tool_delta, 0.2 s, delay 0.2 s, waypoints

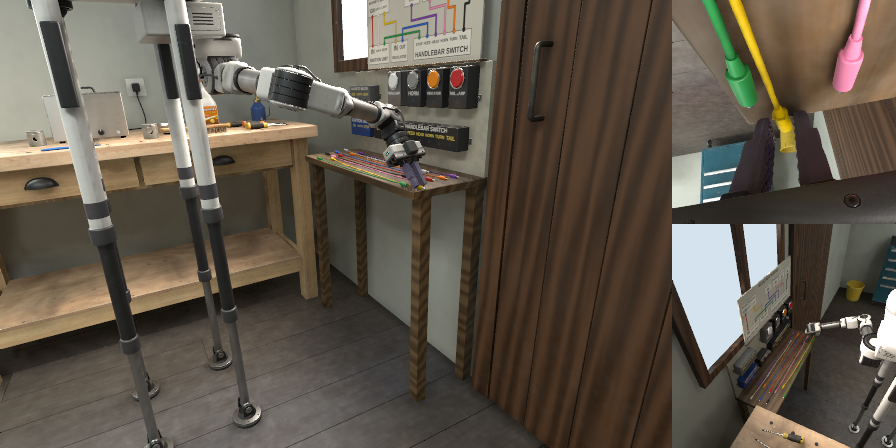R 221 282 1121, 34 77 -54, 85 -1 52, 17. Base. Camera 1061, -2 33 94, 100 5 0

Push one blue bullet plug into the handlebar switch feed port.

R492501488499500499500 B499500500
